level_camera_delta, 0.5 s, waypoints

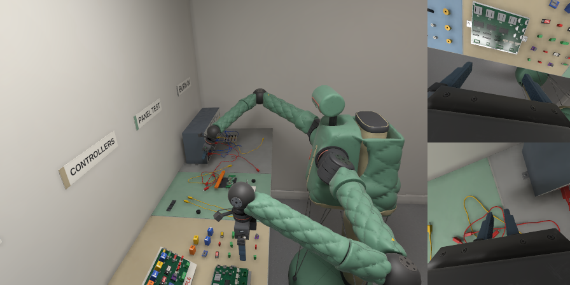R -151 853 1713, -40 91 13, 30 -1 95, 24. L 39 732 746, 0 100 0, 20 0 98, 110. Base. Camera 987, -4 40 91, 100 10 0

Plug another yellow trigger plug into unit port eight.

R438501307500512500500 L500500500 B500500500
